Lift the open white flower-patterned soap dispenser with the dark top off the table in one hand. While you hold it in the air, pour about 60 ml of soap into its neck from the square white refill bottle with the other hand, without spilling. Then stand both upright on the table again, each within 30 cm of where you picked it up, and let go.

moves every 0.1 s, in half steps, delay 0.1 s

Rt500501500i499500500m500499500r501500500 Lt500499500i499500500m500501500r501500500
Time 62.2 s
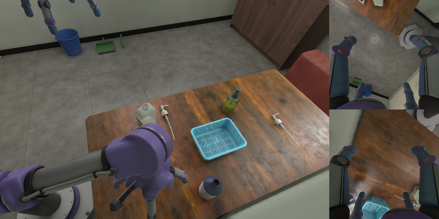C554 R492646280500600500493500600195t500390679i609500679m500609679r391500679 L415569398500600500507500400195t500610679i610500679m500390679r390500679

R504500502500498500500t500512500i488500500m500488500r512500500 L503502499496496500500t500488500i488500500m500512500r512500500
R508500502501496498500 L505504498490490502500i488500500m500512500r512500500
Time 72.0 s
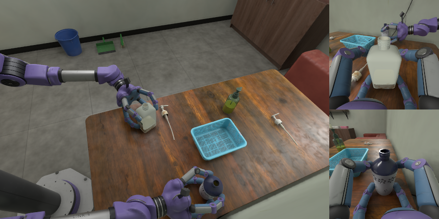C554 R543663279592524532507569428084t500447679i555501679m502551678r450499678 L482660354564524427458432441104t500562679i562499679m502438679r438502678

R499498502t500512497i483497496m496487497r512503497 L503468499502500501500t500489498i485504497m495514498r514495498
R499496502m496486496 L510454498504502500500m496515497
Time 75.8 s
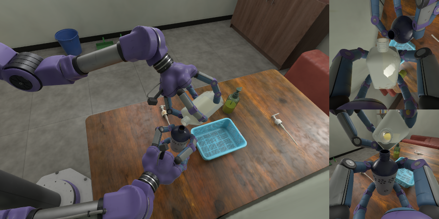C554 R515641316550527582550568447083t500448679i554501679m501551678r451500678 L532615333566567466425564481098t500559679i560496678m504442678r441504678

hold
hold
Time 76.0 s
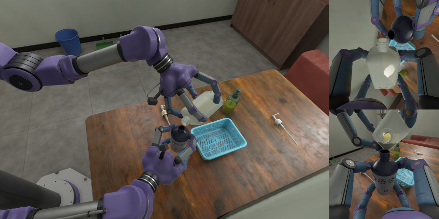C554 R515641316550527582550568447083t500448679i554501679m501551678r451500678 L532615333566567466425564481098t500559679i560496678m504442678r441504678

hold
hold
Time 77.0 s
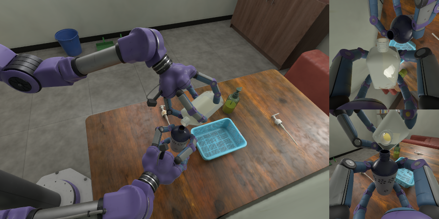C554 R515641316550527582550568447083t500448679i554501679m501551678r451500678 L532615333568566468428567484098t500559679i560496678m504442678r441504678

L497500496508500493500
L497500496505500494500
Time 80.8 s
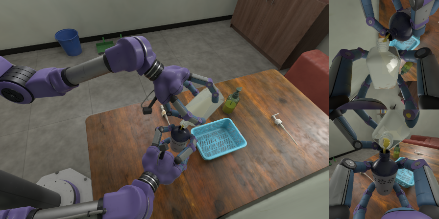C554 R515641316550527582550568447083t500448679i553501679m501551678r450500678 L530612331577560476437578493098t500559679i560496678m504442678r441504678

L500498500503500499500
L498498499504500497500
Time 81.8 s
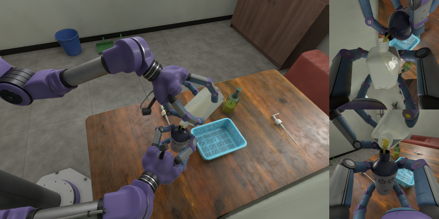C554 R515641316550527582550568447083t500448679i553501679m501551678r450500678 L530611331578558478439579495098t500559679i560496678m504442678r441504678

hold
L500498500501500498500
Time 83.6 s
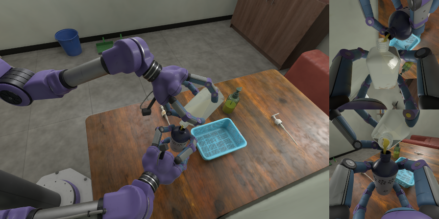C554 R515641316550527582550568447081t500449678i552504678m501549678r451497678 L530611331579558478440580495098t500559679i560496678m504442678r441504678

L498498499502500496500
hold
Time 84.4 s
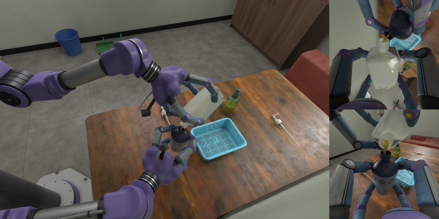C554 R515641316550527582550568447080t500449678i552504678m501549678r451497678 L530611331580556479442581497098t500559679i560496678m504442678r441504678

hold
hold
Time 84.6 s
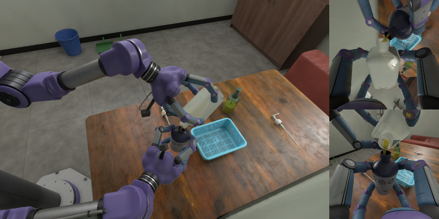C554 R515641316550527582550568447080t500449678i552504678m501549678r451497678 L530611331580556480442582497098t500559679i560496678m504442678r441504678

hold
L500498500501500498500
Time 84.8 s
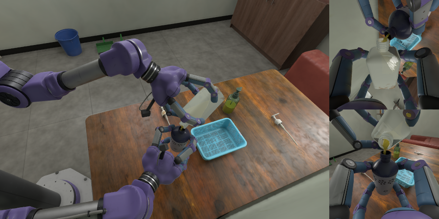C554 R515641316550527582550568447080t500449678i552504678m501549678r451497678 L530611331580556480442582497098t500559679i560496678m504442678r441504678

hold
hold
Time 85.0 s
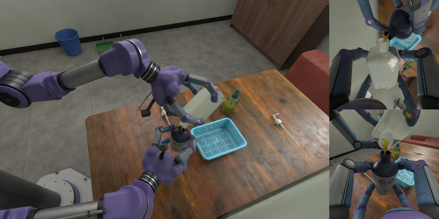C554 R515641316550527582550568447080t500449678i552504678m501549678r451497678 L530610331581556480443582498098t500559679i560496678m504442678r441504678

hold
hold
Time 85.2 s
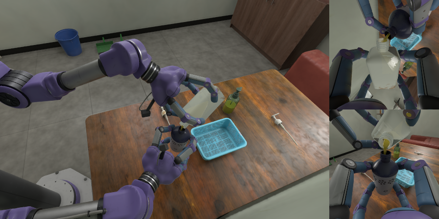C554 R515641316550527582550568447080t500449678i552504678m501549678r451497678 L530610331581556480443582498098t500559679i560496678m504442678r441504678

hold
hold
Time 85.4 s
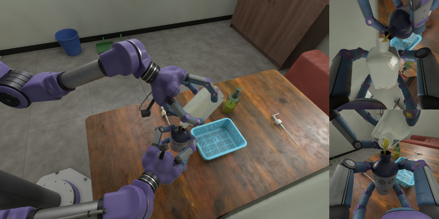C554 R515641316550527582550568447080t500449678i552504678m501549678r451497678 L530610331581556480443582498098t500559679i560496678m504442678r441504678

hold
hold
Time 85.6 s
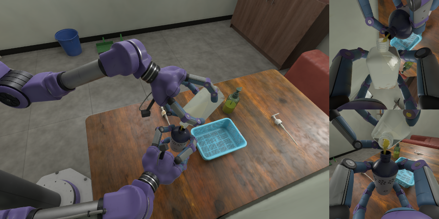C554 R515641316550527582550568447080t500449678i552504678m501549678r451497678 L530610331581556480443582497098t500559679i560496678m504442678r441504678

hold
hold
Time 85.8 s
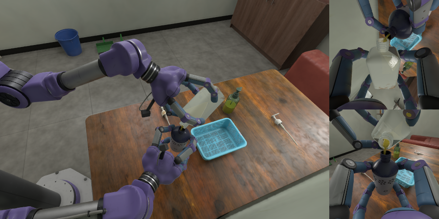C554 R515641316550527582550568447080t500449678i552504678m501549678r451497678 L530610331581556480443582497098t500559679i560496678m504442678r441504678

hold
hold
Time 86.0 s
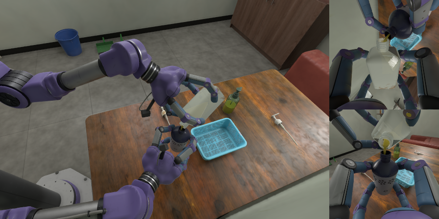C554 R515641316550527582550568447080t500449678i552504678m501549678r451497678 L530610331581556480443582497098t500559679i560496678m504442678r441504678

hold
hold
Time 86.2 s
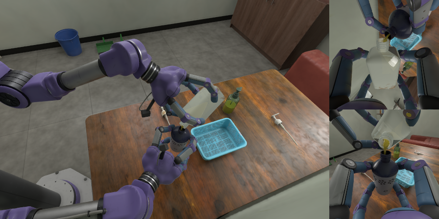C554 R515641316550527582550568447080t500449678i552504678m501549678r451497678 L530610331581556480443582497098t500559679i560496678m504442678r441504678

L499500497503500499500
L498500495504500497500
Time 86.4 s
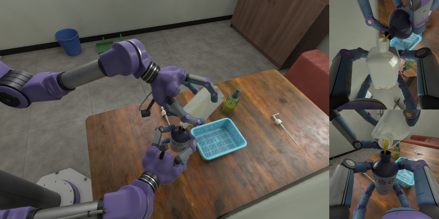C554 R515641316550527582550568447080t500449678i552504678m501549678r451497678 L530610331581556480443582498098t500559679i560496678m504442678r441504678

L498500495504500497500
L499498497504500497500
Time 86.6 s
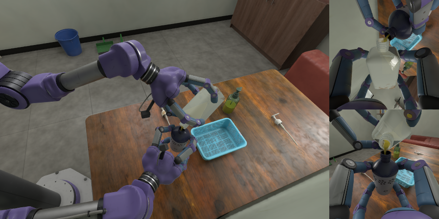C554 R515641316550527582550568447080t500449678i552504678m501549678r451497678 L530611330581555481444583499098t500559679i560496678m504442678r441504678

L499496497502500496500
L499498497502500496500
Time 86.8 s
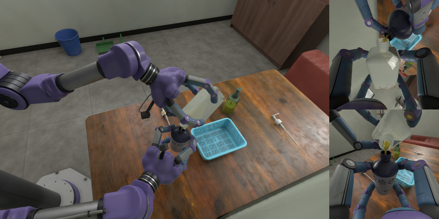C554 R515641316550527582550568447080t500449678i552504678m501549678r451497678 L530610330582554481445583500098t500559679i560496678m504442678r441504678

L498498499
hold
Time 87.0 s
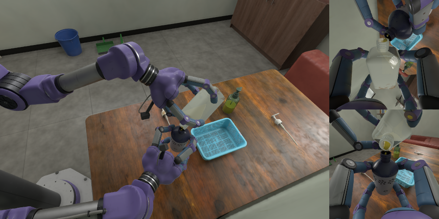C554 R515641316550527582550568447080t500449678i552504678m501549678r451497678 L530610330582554482446584500098t500559679i560496678m504442678r441504678

L500498500501500498500
L500500500500500500500
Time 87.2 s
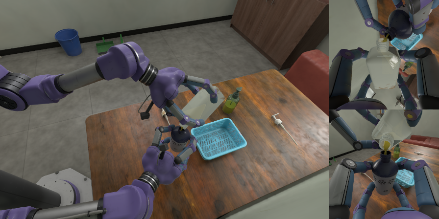C554 R515641316550527582550568447080t500449678i552504678m501549678r451497678 L530610330583553482446584501098t500559679i560496678m504442678r441504678

L502504501495500506500
L504508504489500512500
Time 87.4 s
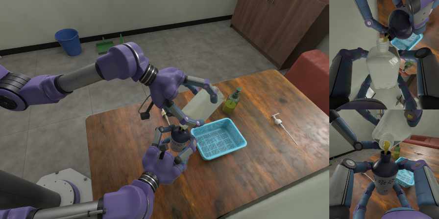C554 R515641316550527582550568447080t500449678i552504678m501549678r451497678 L530610330582554481445583500098t500559679i560496678m504442678r441504678

L508514506484500519500
L509520509478500525500
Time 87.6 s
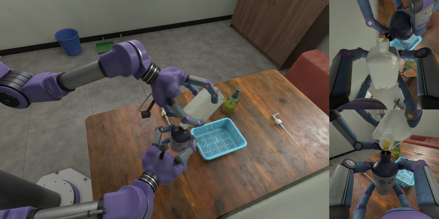C554 R515641316550527582550568447080t500449678i552504678m501549678r451497678 L530612330578558478439579495098t500559679i560496678m504442678r441504678

L509518509476500526500
L507516508476500526500
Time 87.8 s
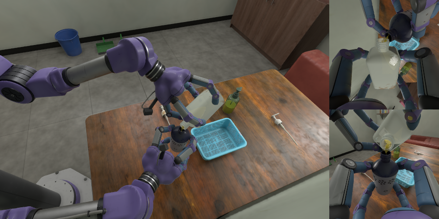C554 R515641316550527582550568447080t500449678i552504678m501549678r451497678 L531614331573563473432573488098t500559679i560496678m504442678r441504678

L505512507476502526500
L505508507478502527500
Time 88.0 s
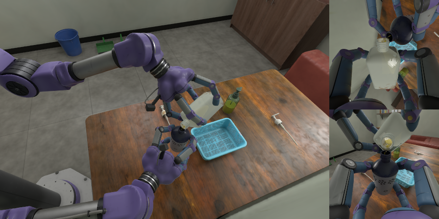C554 R515641316550527582550568447080t500449678i552504678m501549678r451497678 L532616331567567467426565482098t500559679i560496678m504442678r441504678

L504506506482500522500
L503504504487500516500
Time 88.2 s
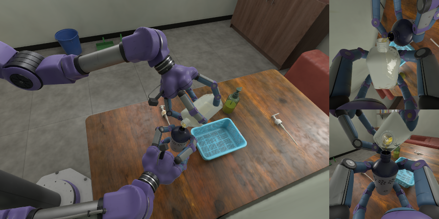C554 R515641316550527582550568447080t500449678i552504678m501549678r451497678 L532617332561570462421557477098t500559679i560496678m504442678r441504678

hold
hold
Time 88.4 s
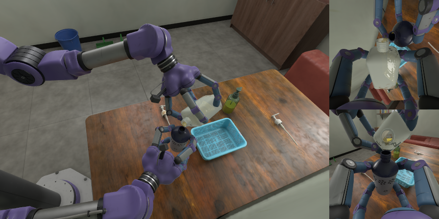C554 R515641316550527582550568447080t500449678i552504678m501549678r451497678 L532617332559571460419554476098t500559679i560496678m504442678r441504678

L498500499500500500500
hold
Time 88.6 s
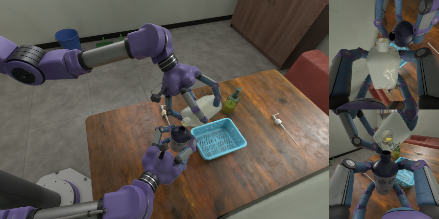C554 R515641316550527582550568447080t500449678i552504678m501549678r451497678 L532617332558571460419554476098t500559679i560496678m504442678r441504678

L500500500
hold
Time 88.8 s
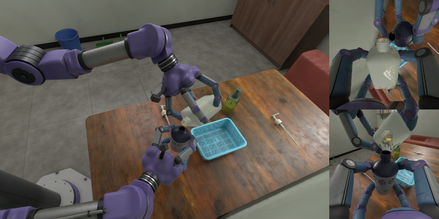C554 R515641316550527582550568447080t500449678i552504678m501549678r451497678 L532617332558571460419553476098t500559679i560496678m504442678r441504678

hold
hold
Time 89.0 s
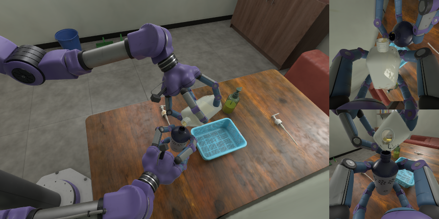C554 R515641316550527582550568447080t500449678i552504678m501549678r451497678 L532617332558571460419553476098t500559679i560496678m504442678r441504678

hold
hold
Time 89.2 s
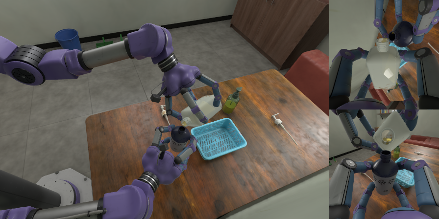C554 R515641316550527582550568447080t500449678i552504678m501549678r451497678 L532617332558571460419553476098t500559679i560496678m504442678r441504678

hold
hold
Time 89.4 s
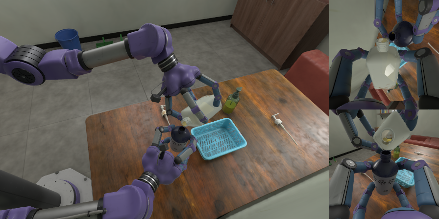C554 R515641316550527582550568447080t500449678i552504678m501549678r451497678 L532617332558571460419554476098t500559679i560496678m504442678r441504678

hold
hold
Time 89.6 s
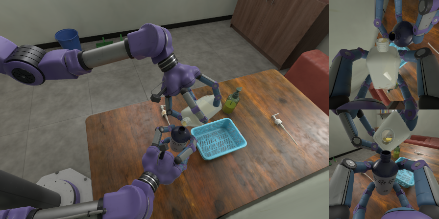C554 R515641316550527582550568447080t500449678i552504678m501549678r451497678 L532617332558571460419554476098t500559679i560496678m504442678r441504678

hold
hold
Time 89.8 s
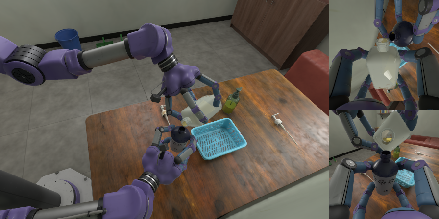C554 R515641316550527582550568447080t500449678i552504678m501549678r451497678 L532617332558571460419554476098t500559679i560496678m504442678r441504678

hold
hold
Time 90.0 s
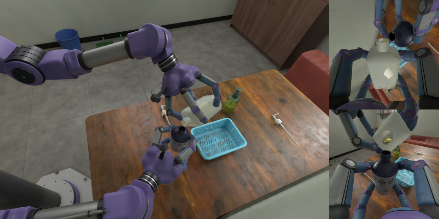C554 R515641316550527582550568447080t500449678i552504678m501549678r451497678 L532617332558571460419554476098t500559679i560496678m504442678r441504678

hold
R502500496499502502500 L499498506496500503500
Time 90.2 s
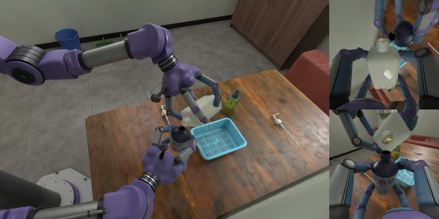C554 R515641316550527582550568447080t500449678i552504678m501549678r451497678 L532617332558571460419553476098t500559679i560496678m504442678r441504678

R504500491497502501500 L498494513495500506500
R509500482496504500500 L495492522490500511500
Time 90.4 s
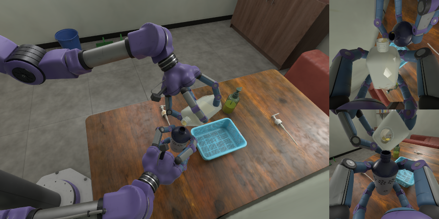C554 R516642315551528581549568445080t500449678i552504678m501549678r451497678 L531617334556571458417550474098t500559679i560496678m504442678r441504678

R511502474496506500500 L494490526486500515500
R515504465494512499500 L488496532479498519500
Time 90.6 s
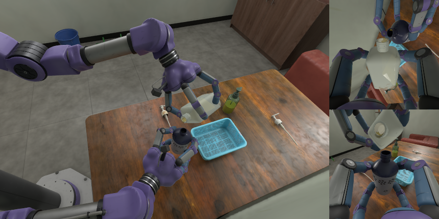C554 R517642313552529580548567444080t500449678i552504678m501549678r451497678 L531616335553572455415546472098t500559679i560496678m504442678r441504678

R521506459494518499500 L487498534474494521500
R522506455496524500500 L481506529467488521500
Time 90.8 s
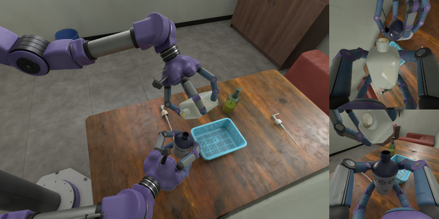C554 R519642308557531576545565439080t500449678i552504678m501549678r451497678 L529616339549571450413537467098t500559679i560496678m504442678r441504678

R524508452497530501500 L479508523463484524500
R527512451498534499500 L475518519461482523500
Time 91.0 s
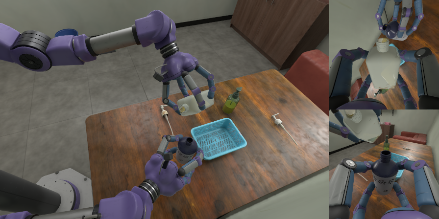C554 R522643303564532569538565434080t500449678i552504678m502549678r451497678 L527617341547568443413524457098t500559679i559496678m504442678r441504678

R531514451498536499500 L475518514460482522500
R533520452498536499500 L473522513460482522500
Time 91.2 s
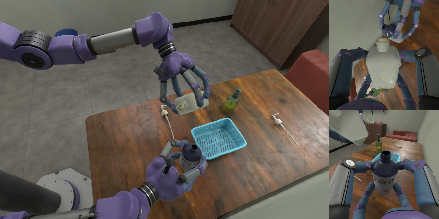C554 R525645298572532561530565430080t500449678i552504678m502549678r451497678 L524619342546563437415510449098t500559679i559496678m504442678r441504678

R537520454499536497500 L472520511461482523500
R542522456501534498500 L470524512461480523500
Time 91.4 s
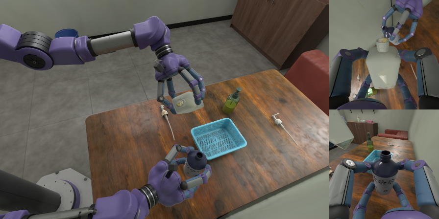C554 R531648291581532549520564426080t500449678i552504678m502549678r451497678 L520621343545556430420492441098t500559679i559496678m504442678r441504678

R546522458500530500500 L465528512461480523500
R545522460500526500500 L460534513462482521500
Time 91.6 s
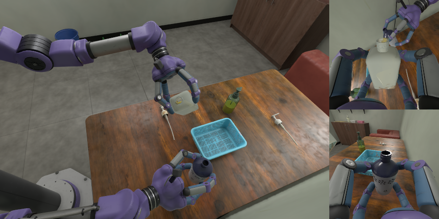C554 R535649288585532543514565425080t500449678i552504678m502549678r451497678 L518623344546551427424480438098t500559679i559496678m504442678r441504678

R541524463501522498500 L455538513463482520500
R534526472501518498500 L445548515465482516500
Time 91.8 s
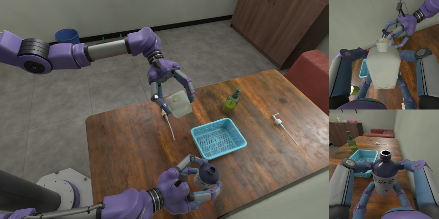C554 R539652284588531537508565425080t500449678i552504678m502549678r451497678 L513627346548545424430467436098t500559679i559496678m504442678r441504678

R526530479501512498500 L436558515469482513500
R514528489500506500500 L434558516473484513500
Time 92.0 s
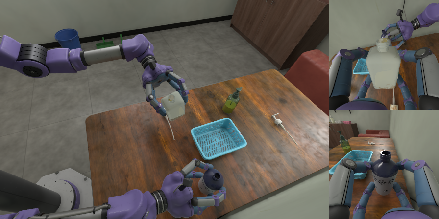C554 R542655282589530533506566425080t500449678i552504678m502549678r451497678 L507632347551538423437456436098t500559679i559495678m504442678r441504678

R506526492500504500500 L436552515476486512500
R503520499 L440546517479486510500
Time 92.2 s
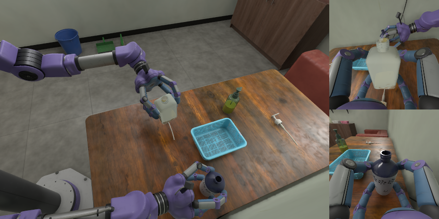C554 R543657280590530532505566425080t500449678i552504678m502549678r451497678 L500638349553534423443447437098t500559679i559495678m504442678r441504678

R501518498 L442542518482484509500
R501512498499502502500 L445538515485486508500
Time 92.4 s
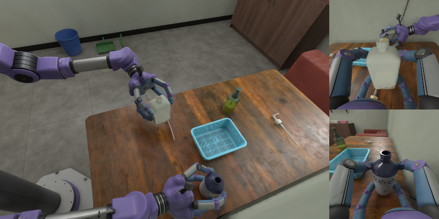C554 R543659280590530532504566425080t500449678i552504678m502549678r451497678 L493643351558531424450440437098t500559679i559495678m504442678r441504678

R501512498 L449534512488486505500
R502510501 L457534510492488503500
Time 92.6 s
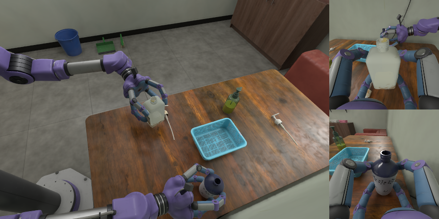C554 R543660280590531531504566425080t500449678i552504678m502549678r451497678 L489646352560529426453438437098t500559679i559495678m504442678r441504678

R501510498 L463534506492490503500
R501508498 L473534504495494502500
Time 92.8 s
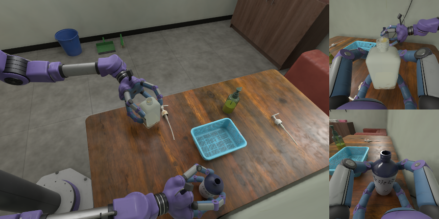C554 R543661280590531531504565424080t500449678i552504678m502549678r451497678 L485649353563528427456436437098t500559679i559495678m504442678r441504678

R501506498 L482536504497496501500
R500506500500502500500 L492532503
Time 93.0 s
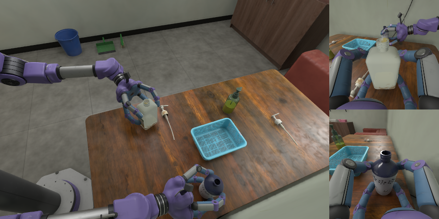C554 R543662280590531531503565424080t500449678i552504678m502549678r451497678 L483653353564527428457435437098t500559679i559495678m504442678r441504678

R500506500 L496530500
R500504500 L498522499
